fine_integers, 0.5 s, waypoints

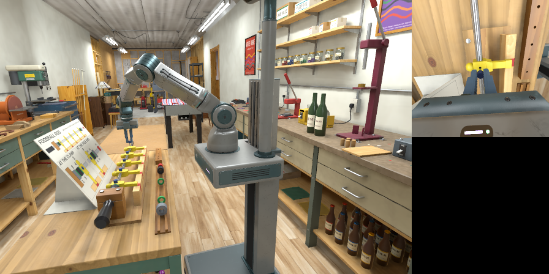R 494 -361 118, -1 0 -100, -100 7 1, 12. Base. Camera 408 988 457, -25 -93 -25, -96 27 -3
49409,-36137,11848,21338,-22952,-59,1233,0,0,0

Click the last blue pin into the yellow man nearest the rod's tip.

49427,-36152,10568,21338,-22950,-58,0,4,1,0
